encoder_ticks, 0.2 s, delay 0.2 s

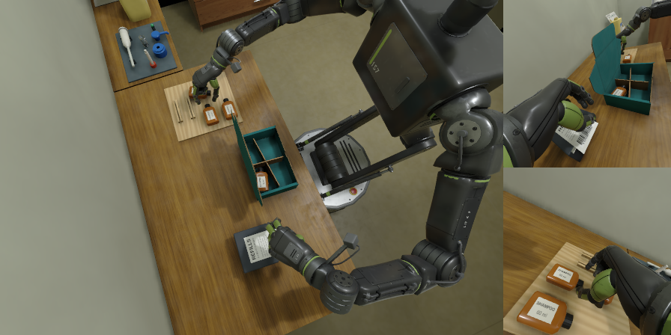R joints 31 47 -34 96 46 -49 32, 575 -250 844, 17 28 -94, 98 3 19, 27, tips 15 18 124, 15 76 125, 7 43 74, -10 40 66, -21 39 59. L joints 26 53 -11 94 100 -74 -28, 471 276 931, -6 -42 -91, -69 67 -26, 17, tips 15 -31 124, 24 -63 125, 6 -63 125, -10 -40 66, -22 -39 59. Torso joints 398. Base. Camera 561 300 1631, -8 -30 -95, -95 30 -1
2406,2578,1666,3139,2566,1490,2417,27,15,18,124,15,76,125,7,43,74,-10,40,66,-21,39,59,2340,2650,1928,3121,3185,1206,1726,17,15,-31,124,24,-63,125,6,-63,125,-10,-40,66,-22,-39,59,398,0,0,2048

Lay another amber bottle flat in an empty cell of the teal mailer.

2395,2562,1658,3110,2558,1514,2406,20,15,23,124,15,71,125,7,43,74,-10,40,66,-20,39,59,2341,2650,1928,3120,3185,1206,1726,17,15,-31,124,24,-63,125,6,-63,125,-10,-40,66,-21,-40,58,398,0,0,2048
